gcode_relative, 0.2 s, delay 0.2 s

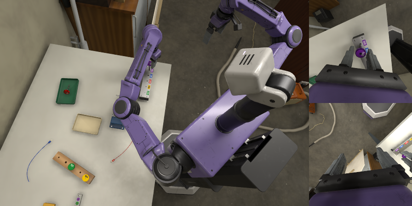R 367 -337 269, 0 0 -100, 0 100 0, 94. L 517 -74 109, 0 0 -100, -99 -14 0, 40. Base. Camera 110 334 949, 24 -30 -92, -66 -75 7

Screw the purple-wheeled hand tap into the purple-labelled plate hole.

T2 G91 G1 X-0.1 Y0.8 Z-0.2 A0.0 B0.0 C17.5 S39.6
